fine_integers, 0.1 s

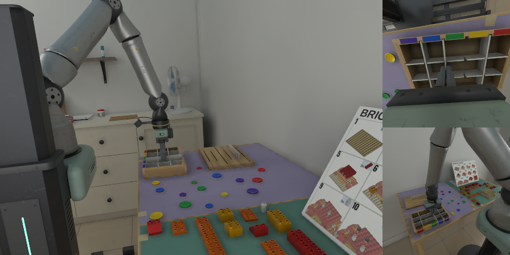R 278 -333 44, 0 0 -100, 100 -7 0, 2. Base. Camera -727 -252 369, 96 -19 -21, -21 -98 -6
27840,-33342,4401,22911,21435,-42,176,0,0,0

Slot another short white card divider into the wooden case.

27839,-33341,3501,22893,21437,-32,0,-11,-2,0
